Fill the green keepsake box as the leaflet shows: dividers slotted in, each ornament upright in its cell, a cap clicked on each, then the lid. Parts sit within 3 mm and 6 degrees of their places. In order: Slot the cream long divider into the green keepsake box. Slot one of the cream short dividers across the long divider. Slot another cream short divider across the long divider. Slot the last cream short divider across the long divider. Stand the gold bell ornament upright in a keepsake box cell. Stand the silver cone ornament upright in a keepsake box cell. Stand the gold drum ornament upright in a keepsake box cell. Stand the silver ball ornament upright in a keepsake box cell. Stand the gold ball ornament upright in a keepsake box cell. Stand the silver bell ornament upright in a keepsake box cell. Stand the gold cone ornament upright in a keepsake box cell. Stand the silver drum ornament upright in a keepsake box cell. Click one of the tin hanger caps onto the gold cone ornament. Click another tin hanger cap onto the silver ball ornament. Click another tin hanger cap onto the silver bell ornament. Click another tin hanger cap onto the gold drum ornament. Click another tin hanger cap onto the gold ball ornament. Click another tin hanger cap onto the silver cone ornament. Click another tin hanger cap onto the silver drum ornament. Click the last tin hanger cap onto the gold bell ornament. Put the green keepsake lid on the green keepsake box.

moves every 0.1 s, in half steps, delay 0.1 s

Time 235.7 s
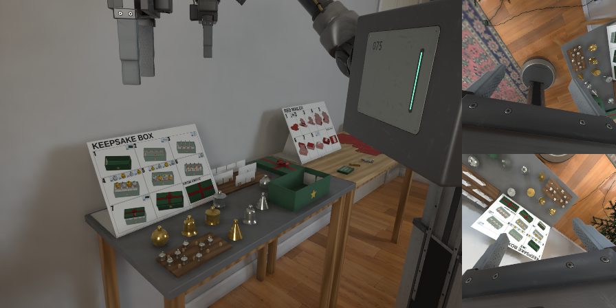C518 R483506470500600500509500400110e529437511 L468512363500600500491500600110e521444330

hold
hold
R507508502500498500460e503498503 B500500500
R510524510500496500460e511498509
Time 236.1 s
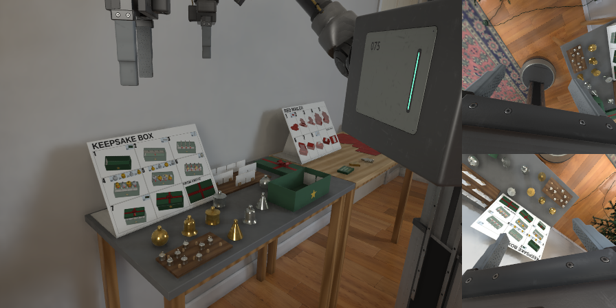C518 R482506470500600500509500400110e529437511 L467512363500600500491500600110e521444329

R512550524500494500460e511508523
R513572537500490500460e503528541
R514586547499488501460e497544555
R515592557499486501461
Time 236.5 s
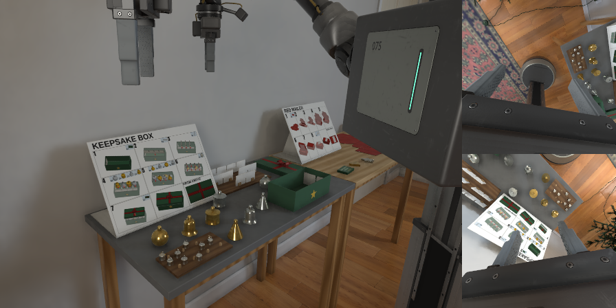C518 R484517475500600500515500401057e530439516 L467512362500600500491500600110e521444329

R515592566500484500500
R513588570500484500500
R511584572500486500500
R508582578501486501500e515556554
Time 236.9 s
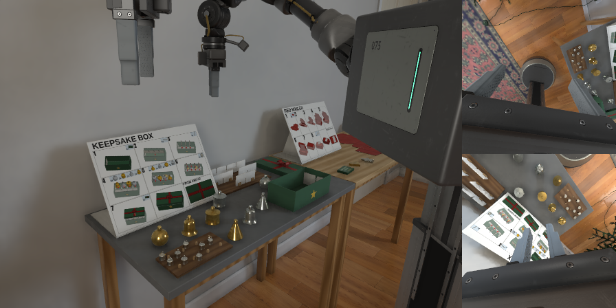C518 R486534487500600500524500403025e530451529 L467512363500600500491500600110e521444329

R506576582501486501500e518552549
R504574586501484501500e520564553
R504572589500486500500e521574554
R504572589500486500500
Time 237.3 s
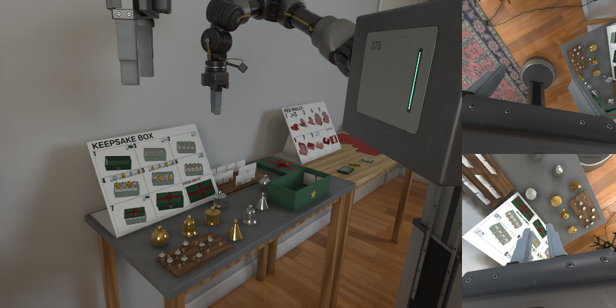C518 R487550503500600500534500406025e534463540 L467512363500600500491500600110e521444329

R503570588501486501500
R503570588501486501500e524568538
R504572589501486501500e524574535
R503570588501486501500e522572529
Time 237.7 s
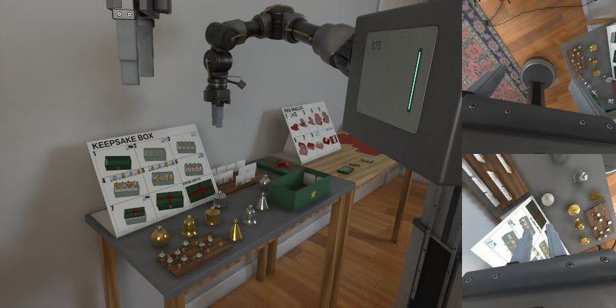C518 R487567524500600499544499410025e539477549 L467512363500600500491500600110e521444329

R503570588501486501500e518566522
R503570588501486501500e516556517
R504572589501486501500e511552512
R503570588501486501500e508544509
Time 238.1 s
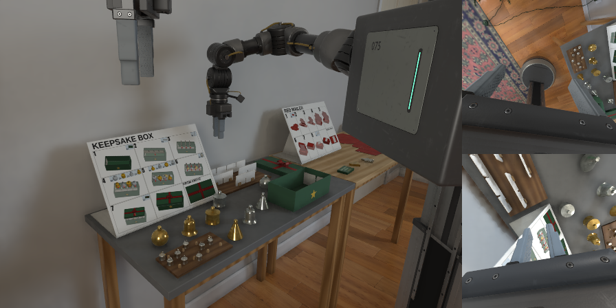C518 R488580540500600500552500415025e543490554 L467512363500600500491500600110e521444329

R502570586501486501500e496542501
R500570588501484501500e490542498
R500570588501484501500e483544494
R499570586501486501500e475546488
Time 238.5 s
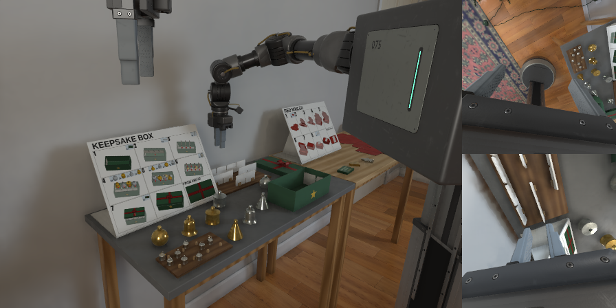C518 R488594558501600500561499421025e543499555 L467512363500600500491500600110e521444329

R499564581500488503500e471540484
R499556569500488503500e464538482
R500540550501490501500e469534482
R496526528501494501500e475530485
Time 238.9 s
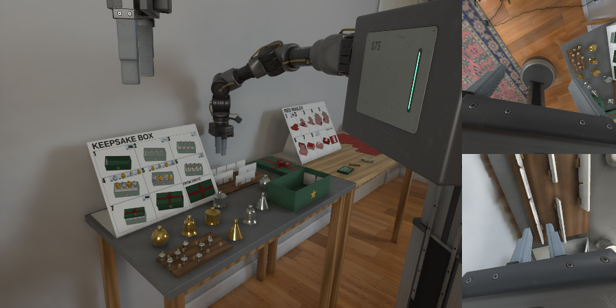C518 R489609577500600500569499427025e538507552 L467512363500600500491500600110e521444330

R495510510
hold
hold
hold
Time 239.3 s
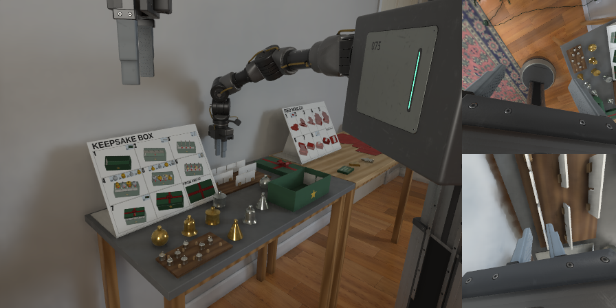C518 R488612579500600500570500428025e535511550 L467512363500600500491500600110e521444329

hold
hold
hold
R504498499
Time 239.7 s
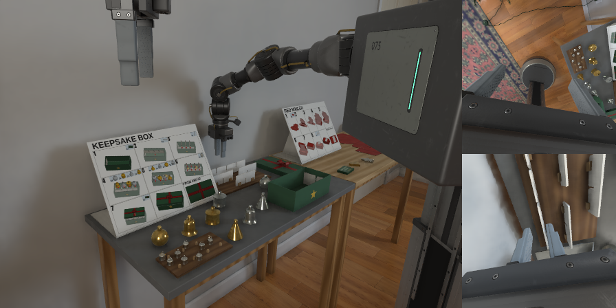C518 R488612579500600500570500428025e535511550 L467512363500600500491500600110e521444329

hold
R504498499
hold
hold
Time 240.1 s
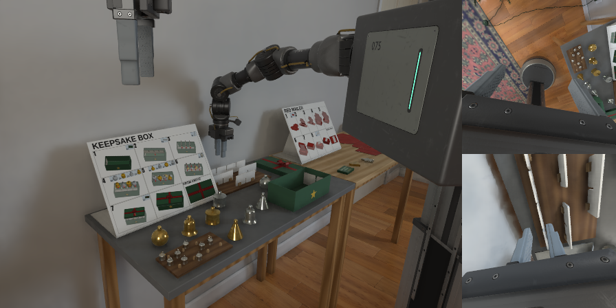C518 R489612579500600500570500428025e535511550 L467512363500600500491500600110e521444330

hold
R504506496
R507518496
R510538496
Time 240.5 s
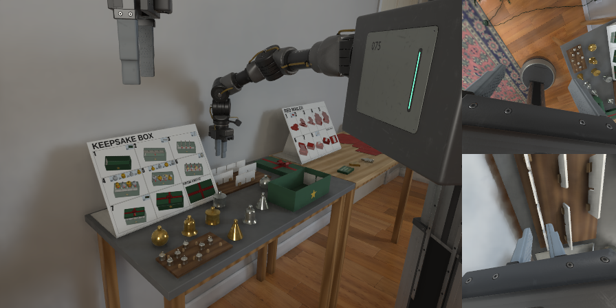C518 R489612579500600500570500428025e536511550 L467512363500600500491500600110e521444329

R504554496
R503560497
R501554499
R501538499
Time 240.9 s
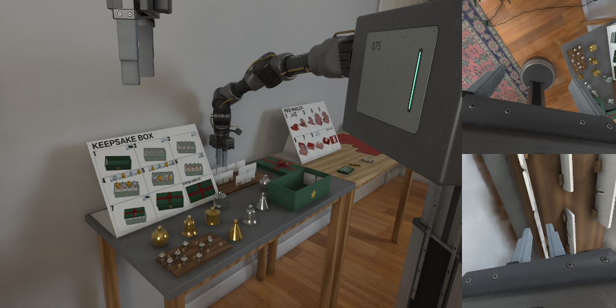C518 R490622579500600500570500428025e533518548 L467512363500600500491500600110e521444329

R503524497
R503510497
hold
hold
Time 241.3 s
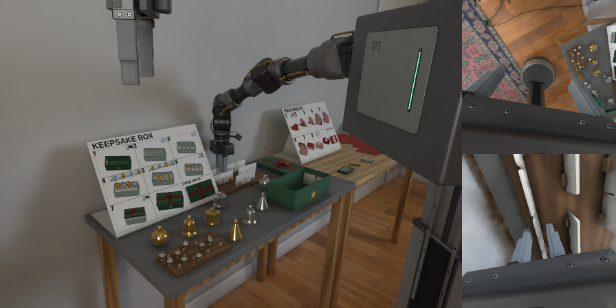C518 R490628579500600500570500428025e532522546 L467512363500600500491500600110e521444329

R503498500500500500475
hold
R501500499
hold
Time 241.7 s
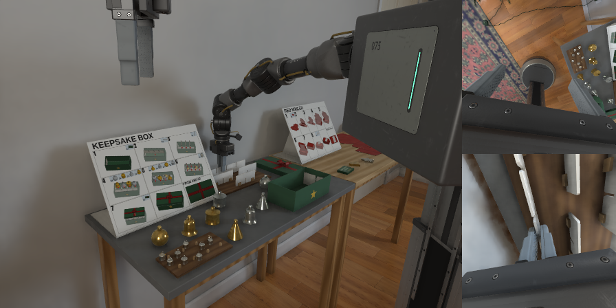C518 R490628579500600500570500428003e532522546 L467512363500600500491500600110e521444329

hold
hold
R501486499
R501470499
R504440499
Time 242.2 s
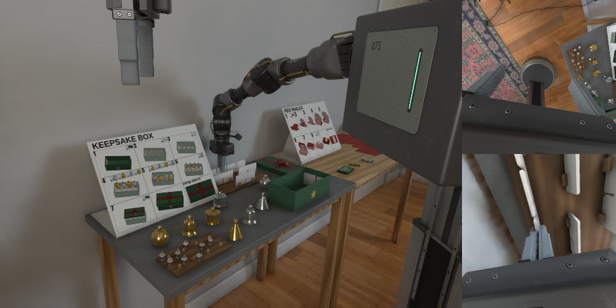C518 R490628579500600500570500428002e532522546 L467512363500600500491500600110e521444330

R509416495
R523400487
R540402473
R564422457
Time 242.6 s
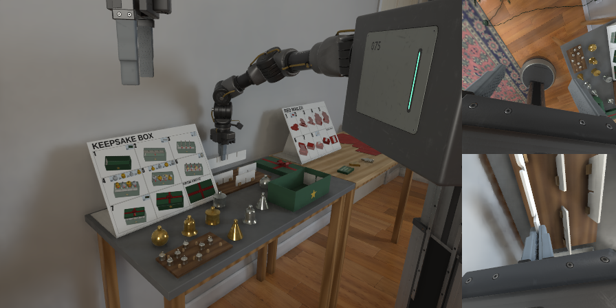C518 R491613578500600500570500428002e539511552 L467512363500600500491500600110e521444330

R582452444499498499500
R595480438
R600498434
R600506431
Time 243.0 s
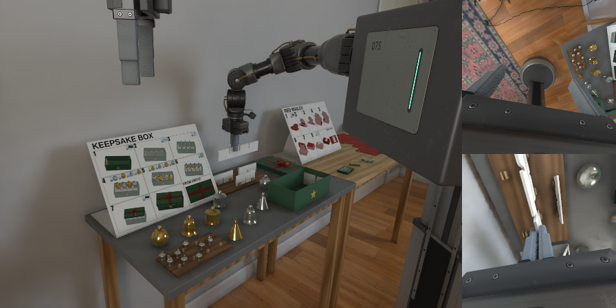C518 R506602568500600500570501429002e560505561 L467512363500600500491500600110e521444330

R598508429
R603508428500498500500e590508506
R600508431e585512503
R594508436
